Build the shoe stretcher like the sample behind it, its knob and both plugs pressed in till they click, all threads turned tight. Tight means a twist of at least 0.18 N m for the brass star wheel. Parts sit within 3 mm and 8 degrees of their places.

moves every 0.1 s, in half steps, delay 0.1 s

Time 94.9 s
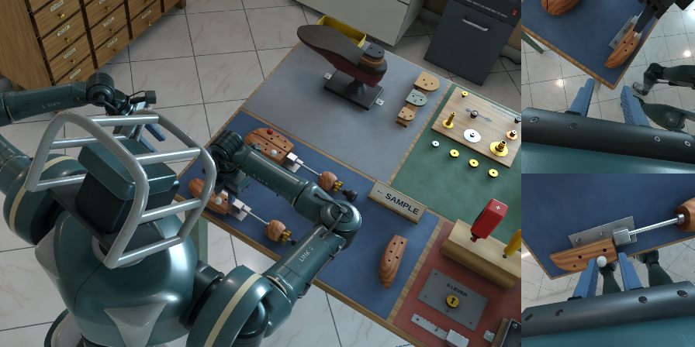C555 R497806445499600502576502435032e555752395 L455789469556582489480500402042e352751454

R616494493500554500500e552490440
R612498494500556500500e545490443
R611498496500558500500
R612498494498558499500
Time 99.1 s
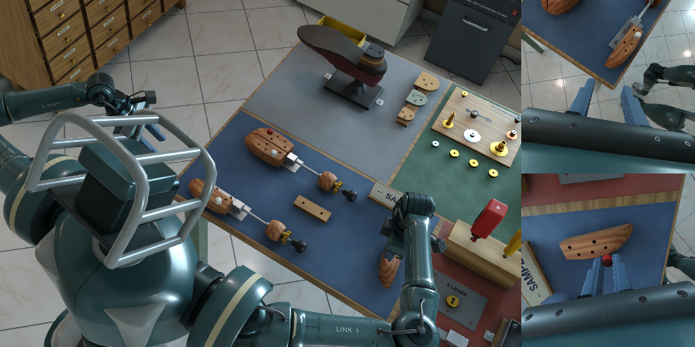C555 R596806408499600501458501409015e581746334 L455789469556582489480500402042e352751454

hold
hold
hold
R501510504
R504518508
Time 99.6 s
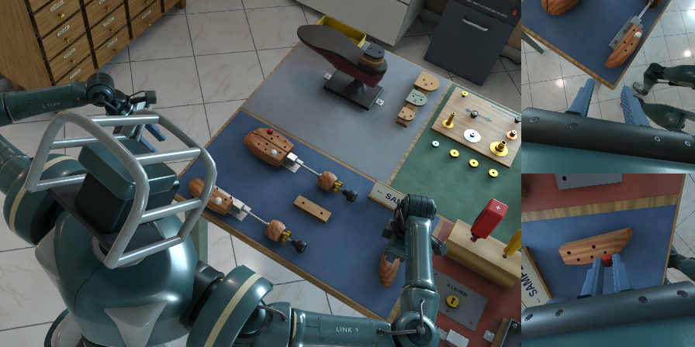C555 R597808408499600500458500409015e581747335 L455789469556582489480500402042e352751454

R503520503
R502514501
R500512500
R500510500
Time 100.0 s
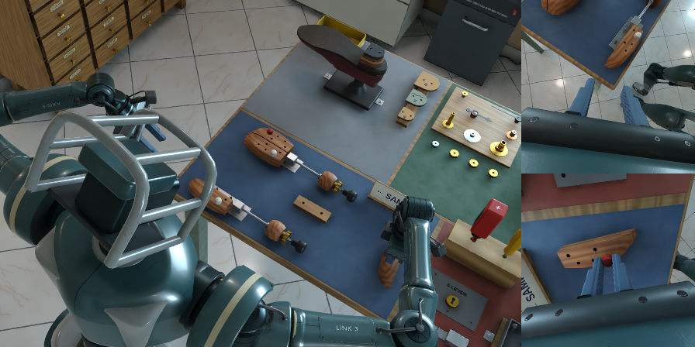C555 R597811409499600500458500409015e581748335 L455789469556582489480500402042e352751454

R500510500
R500508500
R500508500
hold
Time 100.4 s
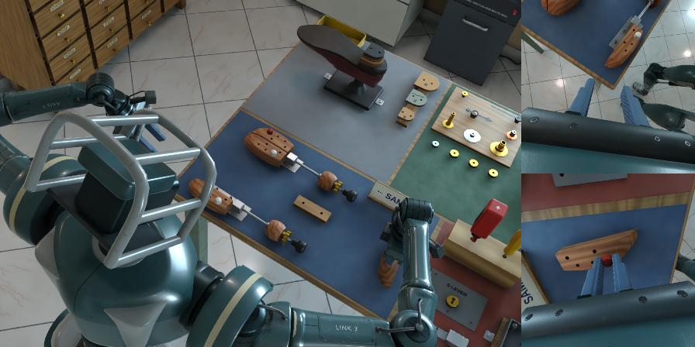C555 R597812409500600500457500409015e581748336 L455789469556582489480500402042e352751454

hold
R500510500
R500516500
R500520500
R500524500
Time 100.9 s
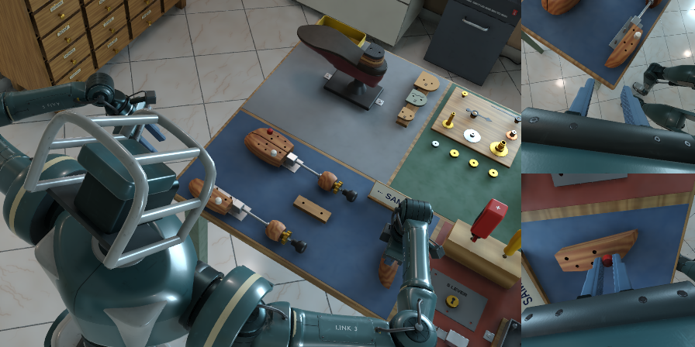C555 R597813409500600500457500410015e581748336 L455789469556582489480500402042e352751454

hold
hold
R500488500500494500500
R496460501500486500500
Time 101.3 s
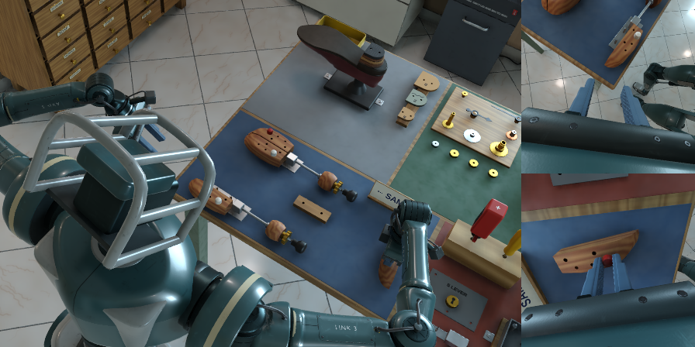C555 R597814409500600500457500410015e580749336 L455789469556582489480500402042e352751454

R483430511500468500500
R466424518500448500500
R450438527500434500500
R440460532500432500500
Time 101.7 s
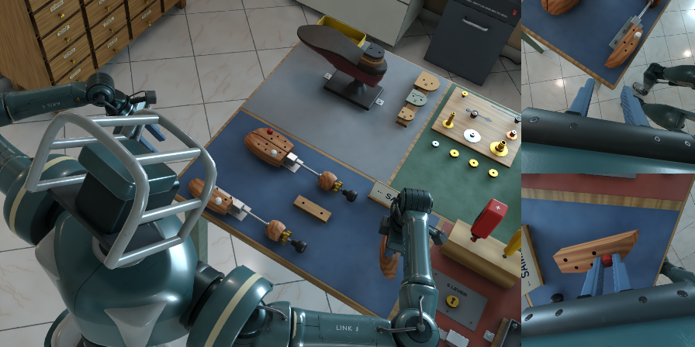C555 R593802411500600500480500402015e581746336 L455789469556582489480500402042e352751454

R435476537500432500500
R433486536500432500500
R435494535499432502500
R440498534498430499500e498496537
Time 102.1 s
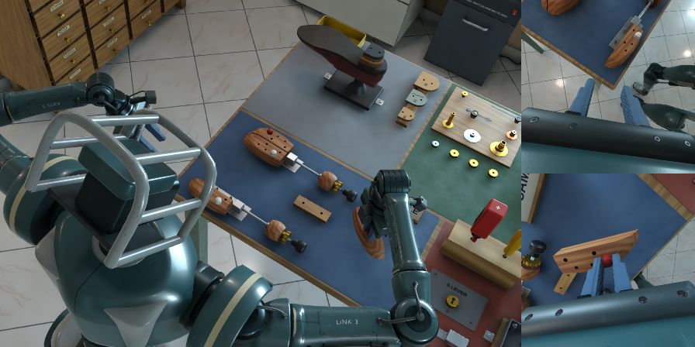C555 R580796418500600501531501405015e581744342 L455789469556582489480500402042e352751454

R440500532498430499500e497492539
R440500532500430500500
R443500531499432502500
R443500531500430500500
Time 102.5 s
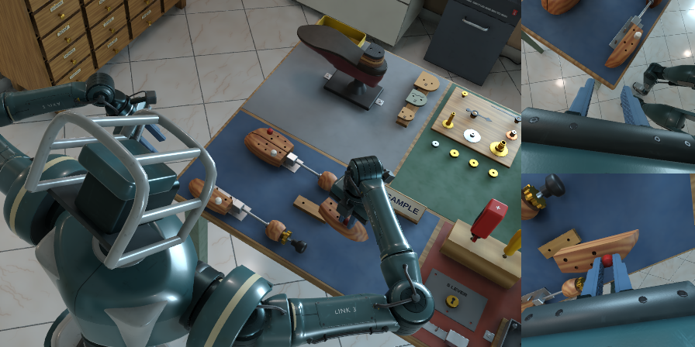C555 R567796424500600500574500433015e580744350 L455789469556582489480500402042e352751454

R443502529500430500500
R445500530500430500500
R448500529500430500500
R446500528500430500500
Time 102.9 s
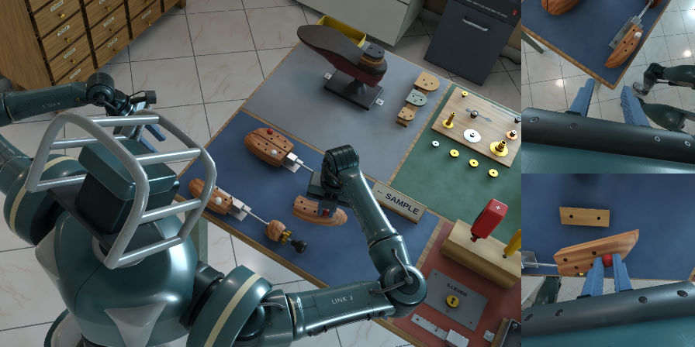C555 R554796431500600500598500479015e578744359 L455789469556582489480500402042e352751454

R445500530500430500500
R447500531500430500500
R448500529498430499500
R446500528498430499500
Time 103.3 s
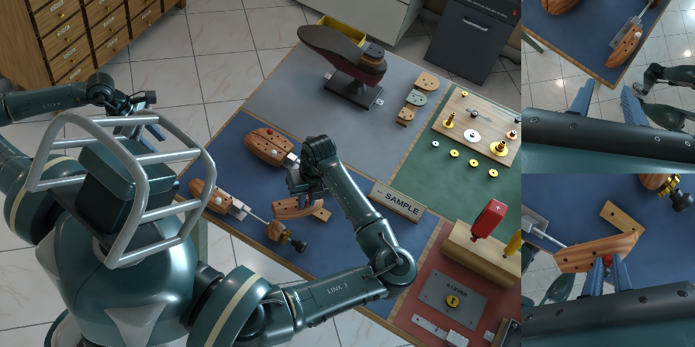C555 R543796437500600501595500532015e575745368 L455789469556582489480500402042e352751454

R445498530500428500500
R445498530500430500500
R445500530500430500500
R445500530500430500500
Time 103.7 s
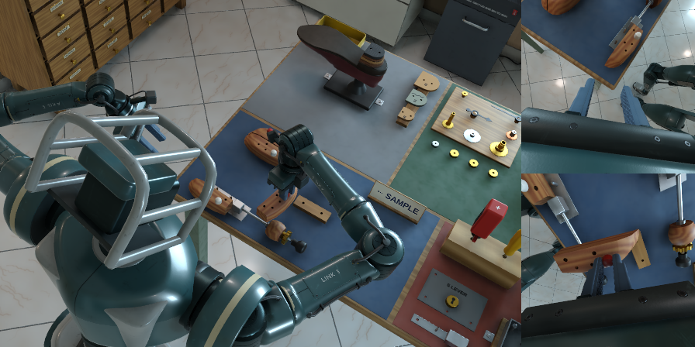C555 R531796443500600501566499575015e570745378 L455789469556582489480500402042e352751454

R443498531498430499500
R443498531498430499500
R441500531500430500500
R440500532500430500500
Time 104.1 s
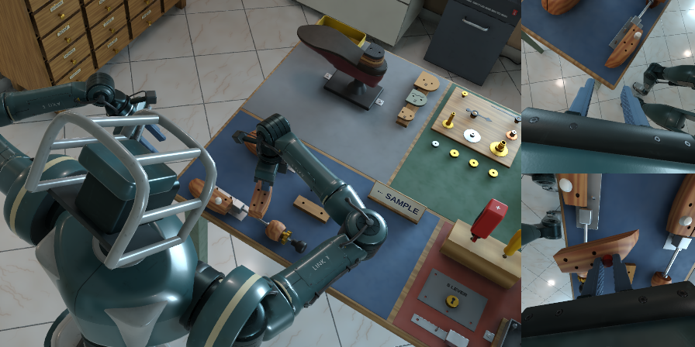C555 R517796450500600500512500599015e561744390 L455789469556582489480500402042e352751454

R438500534498430499500
R433500534498430499500
R431502536500432500500
R430502537500434500500
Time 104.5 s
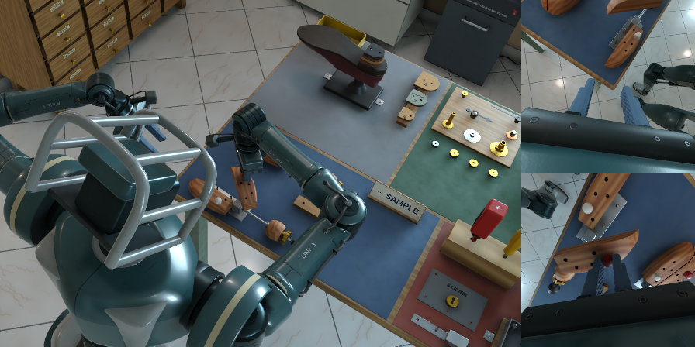C555 R505796456500600500467500594015e553744398 L455789469556582489480500402042e352751454

R428508539500434500500
R430516537500438500500
R456530525501454498500
R482538511501472498500
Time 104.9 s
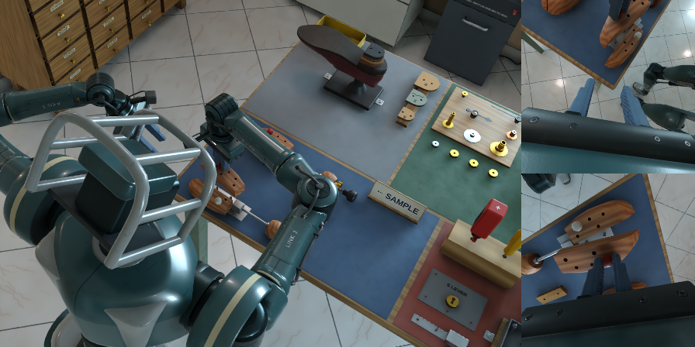C555 R489798464500600500427500568015e540744407 L455789469556582489480500402042e352751454

R497526501500488500500
hold
hold
R500500500
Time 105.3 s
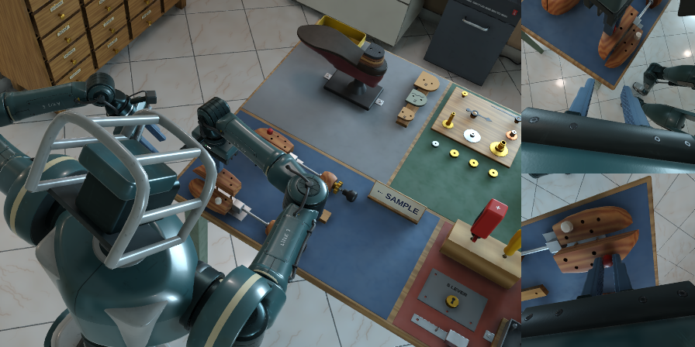C555 R487803465501600501419500559015e537746408 L455789469556582489480500402042e352751454

hold
R501504498497500503500
R501508496496502505500
R503516497497502503500
R503522499
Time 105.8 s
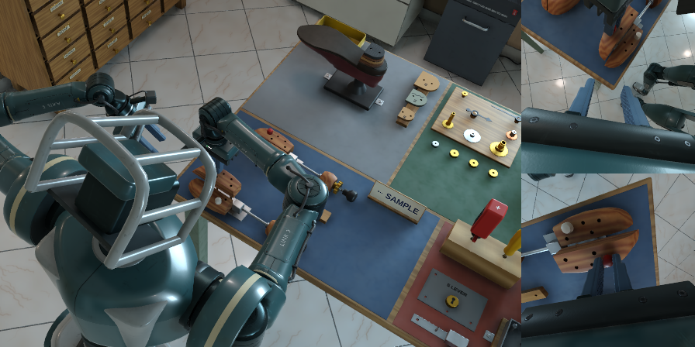C555 R487804465499600499419500559015e537747408 L455789469556582489480500402042e352751454

R500522500
R500518500
R500512500
R500504500
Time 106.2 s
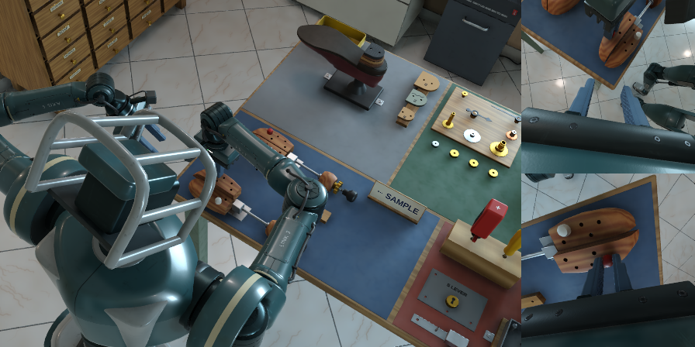C555 R487809464498600498420500559015e537749408 L455789469556582489480500402042e352751454

hold
hold
R500506500
R499514502
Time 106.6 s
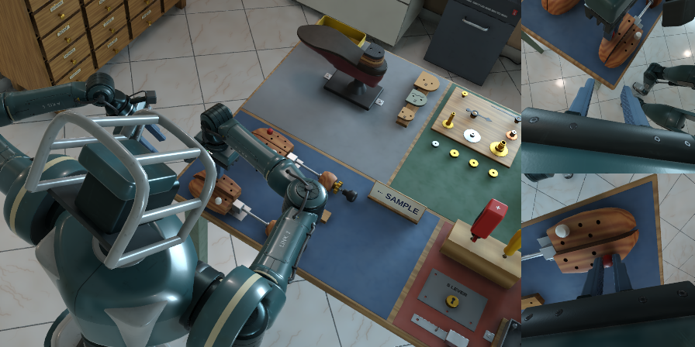C555 R487809465498600499420499559015e537750408 L455789469556582489480500402042e352751454

R499516502
R500514500
hold
hold
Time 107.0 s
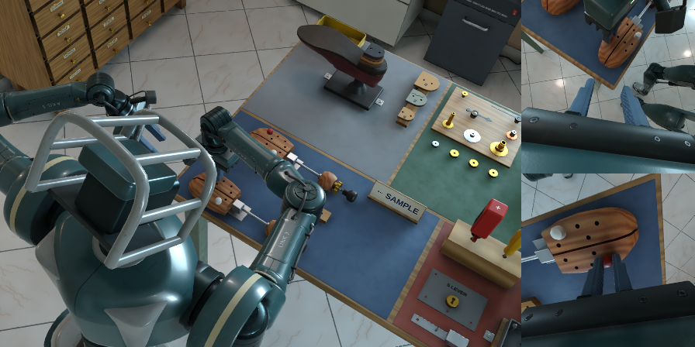C555 R487813465498600498420500559015e537751408 L455789469556582489480500402042e352751454

hold
R500500500500500500529 L500500500500500500460
L500500500500500500460
L500500500500500500461
hold
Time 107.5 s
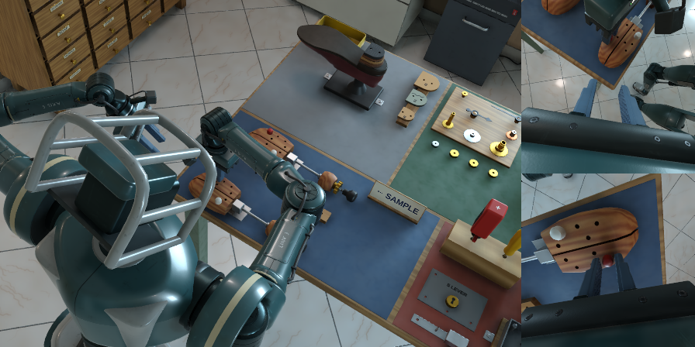C555 R487813465498600499420499559026e537751408 L455789469556582489480500402030e352751454

hold
hold
hold
hold
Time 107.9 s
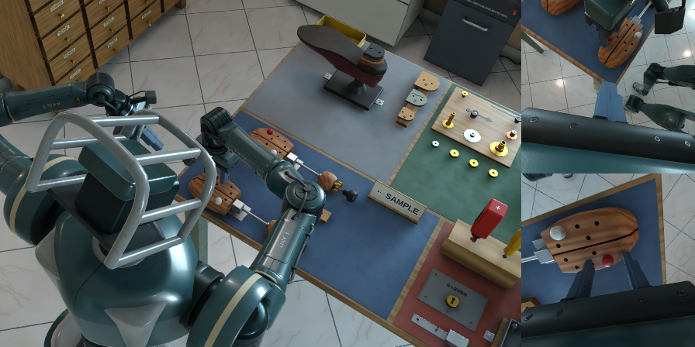C555 R487813465498600498420499559044e537751408 L455789469556582489480500402000e352751454

R504488495500502500500 L513504492500504500500
R511466487503508499500 L536514481500512500500
R527458471505522498500 L562524466499522502500
R549472449510542495500 L583532454501534503500
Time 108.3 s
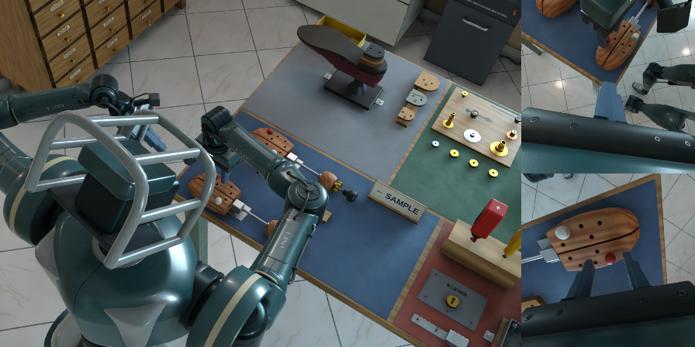C555 R488809463499600499421499561044e539750407 L458790467556582486476500403000e356756457

R562486435515558493500 L594538448502540501500
R562492435517564493500 L597538446500542500500
R557496437518566496500 L579542455498534499500
R556500441518566496500 L552546471501522498500
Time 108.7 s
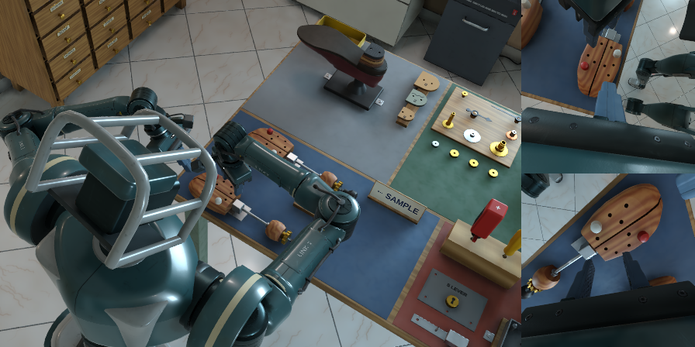C555 R502805450506599510455494589044e558747393 L480799456548582470447500415000e383776466

R554500442520566498500 L524536485501510498500
R554498442523566500500 L508518494
R556498441525564502500
R559500440526564505500
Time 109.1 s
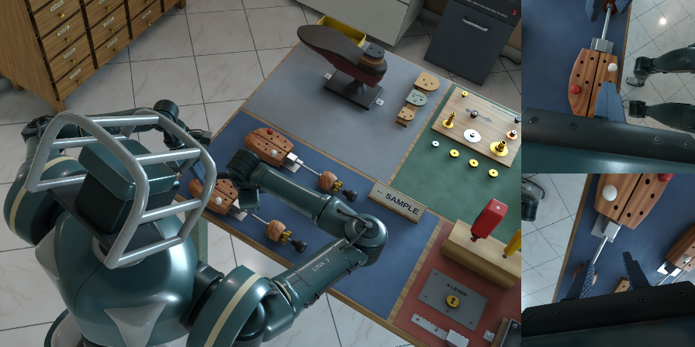C555 R512805439513597520496481598044e566747383 L485805453547582467442500419000e387778466

R559502438526562505500
R562504435525560507500
R559514446521548505500
R547530467514530503500
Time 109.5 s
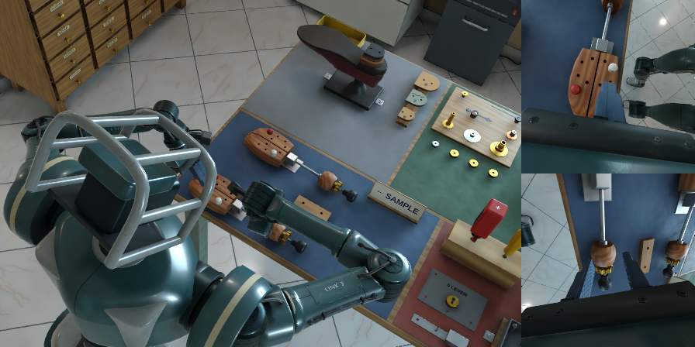C555 R525805426521593530540464584044e576750365 L485805453547582467442500419000e386778465

R527532488506514502500
R511516498502506501500
hold
R500500500
